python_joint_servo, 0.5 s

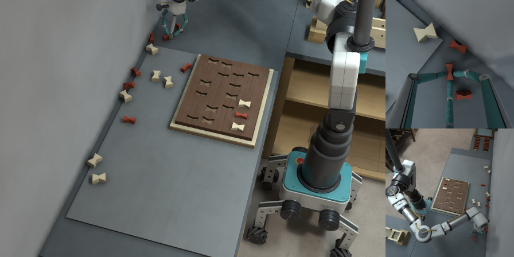R joints 97 38 -88 80 82 -84 124, 771 -251 822, 16 0 -99, 16 -99 3, 22, tips 0 -16 199, 15 9 199, -15 9 199. Torso joints 227. Base. Camera 257 1370 2259, 15 -61 -78, -96 -27 2
arm.servo_j([1.698, 0.662, -1.536, 1.403, 1.425, -1.464, 2.158])
arm.gripper.move(0.022)
arm.move_thumb(0.000, -0.016, 0.199)
arm.move_index(0.015, 0.009, 0.199)
arm.move_middle(-0.015, 0.009, 0.199)
torso.move(0.227)
base.move(0.000, 0.000, 0.000)

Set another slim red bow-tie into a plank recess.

arm.servo_j([1.692, 0.663, -1.536, 1.401, 1.423, -1.460, 2.156])
arm.gripper.move(0.014)
arm.move_thumb(0.000, -0.014, 0.199)
arm.move_index(0.014, 0.008, 0.199)
arm.move_middle(-0.008, 0.005, 0.199)
